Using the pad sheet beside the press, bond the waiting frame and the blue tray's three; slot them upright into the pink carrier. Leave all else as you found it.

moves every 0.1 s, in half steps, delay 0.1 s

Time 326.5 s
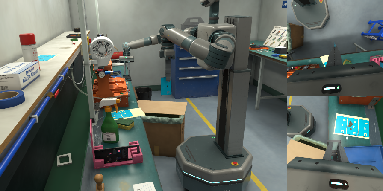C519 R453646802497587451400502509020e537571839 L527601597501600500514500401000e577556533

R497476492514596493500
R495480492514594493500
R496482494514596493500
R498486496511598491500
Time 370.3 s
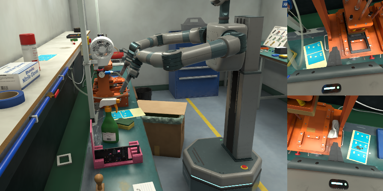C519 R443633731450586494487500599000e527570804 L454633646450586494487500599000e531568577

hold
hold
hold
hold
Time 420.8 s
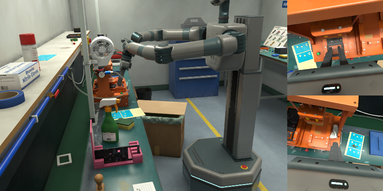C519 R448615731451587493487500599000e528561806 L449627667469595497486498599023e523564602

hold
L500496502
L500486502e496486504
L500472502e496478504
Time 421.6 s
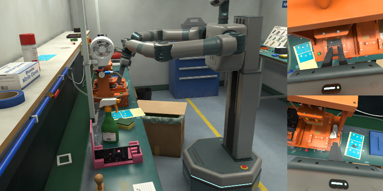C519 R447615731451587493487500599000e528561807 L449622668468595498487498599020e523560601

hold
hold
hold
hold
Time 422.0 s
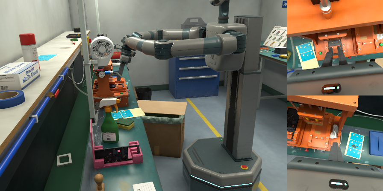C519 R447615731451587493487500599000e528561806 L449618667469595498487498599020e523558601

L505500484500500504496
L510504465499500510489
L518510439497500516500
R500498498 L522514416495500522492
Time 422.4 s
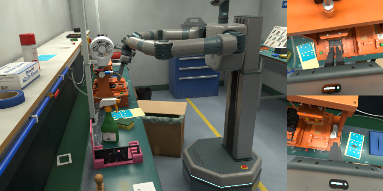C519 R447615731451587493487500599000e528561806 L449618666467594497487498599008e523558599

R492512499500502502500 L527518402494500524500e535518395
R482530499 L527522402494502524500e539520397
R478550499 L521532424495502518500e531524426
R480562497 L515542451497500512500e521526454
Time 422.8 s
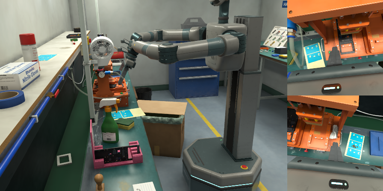C519 R446617731450587494488500599000e527562806 L453621652455589495487499599000e528560583

R486564499 L508546475
R490558497 L505544490
R494546498 L504538496
R498536498 L502532498
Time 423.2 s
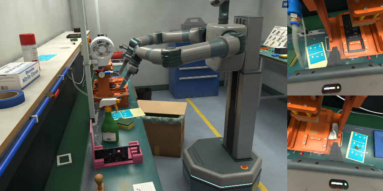C519 R443627731450587494488500599000e526567804 L454628646450587494487500599000e531564577

R502530500 L502528498
R502524500 L502524498
L502516500
hold
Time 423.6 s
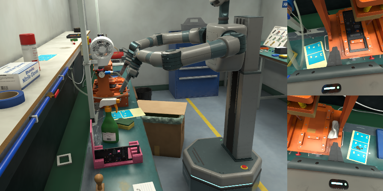C519 R443632731450586494488500599000e527570804 L454632646450586494487500599000e531567577

R500510498
hold
hold
hold
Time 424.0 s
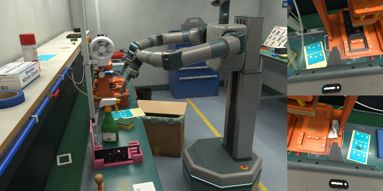C519 R443633731450586494488500599000e526570804 L454633646449586493487500599000e531568577

hold
hold
hold
hold
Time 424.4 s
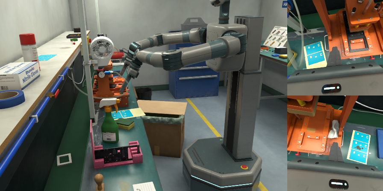C519 R443633731450586494488500599000e526570804 L454633646450586493487500599000e531568577

hold
hold
hold
hold
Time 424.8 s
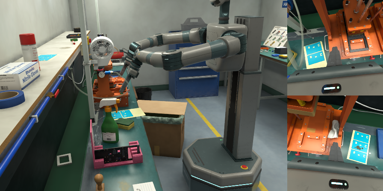C519 R443633731450586494488500599000e526570804 L454633646450586493487500599000e531568577

hold
hold
hold
hold
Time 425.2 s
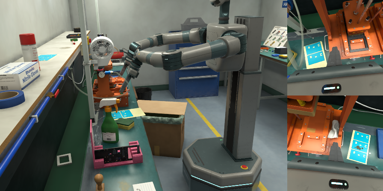C519 R443633731450586494488500599000e526570804 L454633646450586493487500599000e531568577

R500504500 L502508500
R500488500 L506494500
R500470500 L510478499
R502450498 L514460501
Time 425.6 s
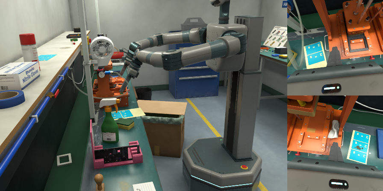C519 R443633731450586494488500599000e526570804 L454632646450586493487500599000e531568577

R504434498e496466500 L516442501
R517418491496500500500 L516428505
R533414482490500499510 L515428511500500498510e494456506
R560420464480500497508 L503440538501500490509e479456542
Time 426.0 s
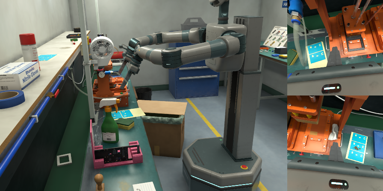C519 R443624730450586493488501599000e526566804 L456625646450586494487500599000e531564576

R587428446470500496512 L490452567501500482514
R608434435462500495500 L478468592502500474500
R617436428457500493506 L473478602504500472503
R621436426455498493500e535498540 L476486590504500476500
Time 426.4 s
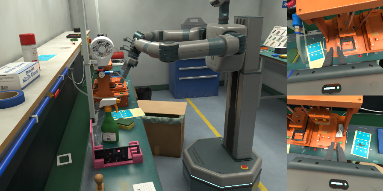C519 R454612723451585482488514598012e530563809 L455617654457590494487500599017e527557585

R623436424455498493505e535498540 L483492569503500482500
R625436423455498493500 L491494541
R625436421455500493505
R621436424455500493500 L500498506
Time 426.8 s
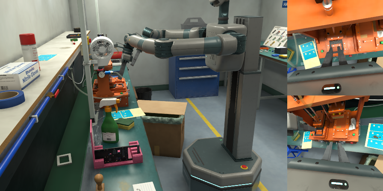C519 R473602712454580461488538592022e535562815 L451615667469595495487501599020e523556601

R615438428457498493500
R596448441464498494500
R575460455472498496500
R546476471
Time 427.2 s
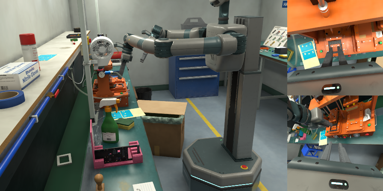C519 R491593701456570444490558581027e539563819 L451615668469595495487501599020e522556602

R525486482490498499503
R511494491
hold
R504498498500500500500
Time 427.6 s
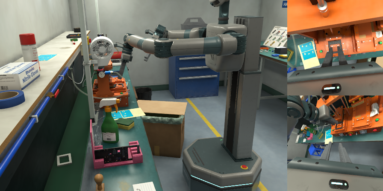C519 R496590697457566439490564576030e540564820 L451615668469595495487501599020e522556602

hold
hold
hold
hold
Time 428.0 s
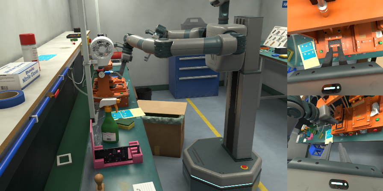C519 R496590697457566438490564576030e540564820 L451615668469595495487501599020e522556602

hold
hold
hold
hold
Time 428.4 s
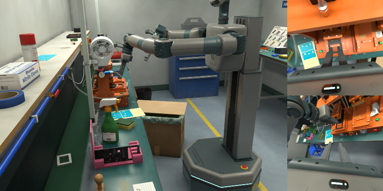C519 R496590697457566439490564576030e540564820 L451615668469595495487501599020e522556602

hold
hold
hold
hold
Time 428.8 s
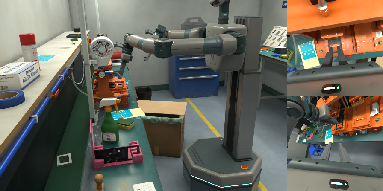C519 R496590697457566439490564576030e540564820 L451615668469595495487501599020e522556602

hold
hold
L502512498
L502526498502502498500
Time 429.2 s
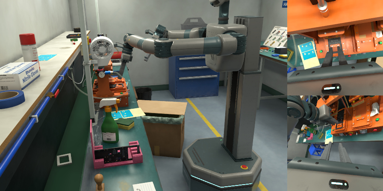C519 R496590697457566439490564576030e540564820 L451615668469595495487501599020e522556602

L502544498
L500550498
L502546498
L502536500
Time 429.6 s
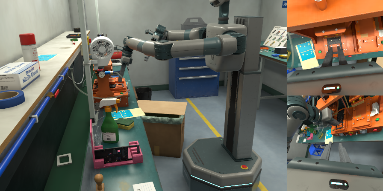C519 R496590697457566439490564576030e540564820 L451621668470595496488500599020e522559602

L502526500
L502522500
hold
L504508498
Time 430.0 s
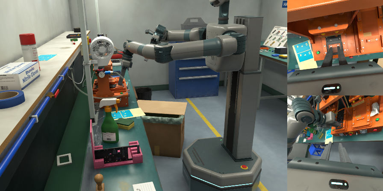C519 R496590697457566439490564576030e540564820 L451627668470595496488500599020e523563602

hold
L504500498500500500522
hold
L502500498
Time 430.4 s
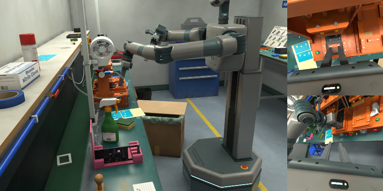C519 R496590697457566439490564576030e540564820 L451628668469595496488500599035e523563602

hold
hold
hold
hold
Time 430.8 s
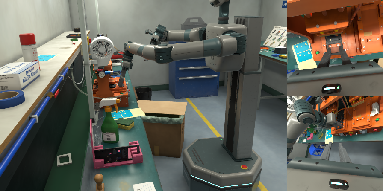C519 R496590697457566439490564576030e540564820 L451628668469595496488500599035e523563602

hold
hold
hold
hold
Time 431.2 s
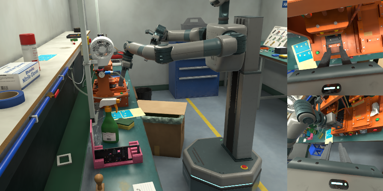C519 R496590697457566439490564576030e540564820 L451628668469595496488500599035e523563602

hold
hold
hold
hold
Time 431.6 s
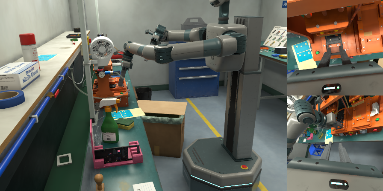C519 R496590697457566439490564576030e540564820 L451628668469595496488500599035e523563602

hold
hold
hold
hold
